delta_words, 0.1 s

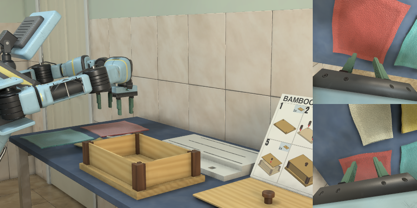R -152 394 2092, 0 100 0, -83 0 -55, 49. L -266 394 2261, 0 100 0, -83 0 -56, 49. Base. Camera 503, 0 17 99, 100 2 0

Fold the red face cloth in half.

R left 2 down 13 away 6 tipaway 0 L down 13 away 6 tipaway 0 B500500500
